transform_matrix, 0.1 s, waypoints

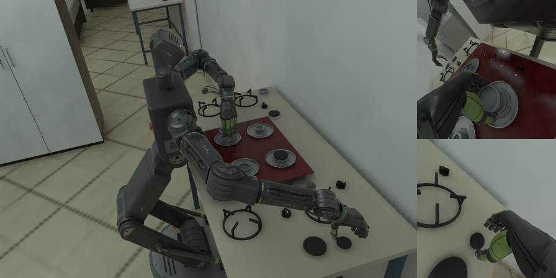R 464 -611 57, 0 1 -100, 100 7 0, 58, tips 15 10 125, 21 84 126, 4 83 126, -13 84 122, -28 85 109. L 266 71 105, 0 0 -100, 27 96 0, 67, tips 14 -7 125, 20 -89 125, 4 -89 126, -13 -83 122, -27 -85 109. Base. Camera -53 -1255 983, 14 82 -56, 96 -24 -11
right matrix: -0.073 0.997 0.003 0.464 0.997 0.073 0.006 -0.611 0.005 0.004 -1.000 0.057; gripper: 0.058; thumb: 0.015 0.010 0.125; index: 0.021 0.084 0.126; middle: 0.004 0.083 0.126; ring: -0.013 0.084 0.122; little: -0.028 0.085 0.109
left matrix: -0.962 0.273 0.002 0.266 0.273 0.962 0.000 0.071 -0.002 0.001 -1.000 0.105; gripper: 0.067; thumb: 0.014 -0.007 0.125; index: 0.020 -0.089 0.125; middle: 0.004 -0.089 0.126; ring: -0.013 -0.083 0.122; little: -0.027 -0.085 0.109
base: 0.000 0.000 0.000

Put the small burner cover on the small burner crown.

right matrix: -0.065 0.998 0.005 0.465 0.998 0.065 -0.001 -0.611 -0.001 0.005 -1.000 0.040; middle: 0.004 0.083 0.125; ring: -0.013 0.083 0.122
left matrix: -0.962 0.273 0.002 0.264 0.273 0.962 0.000 0.072 -0.002 0.001 -1.000 0.096; gripper: 0.052; thumb: 0.014 -0.025 0.124; index: 0.020 -0.077 0.125; middle: 0.004 -0.083 0.125; ring: -0.012 -0.082 0.122
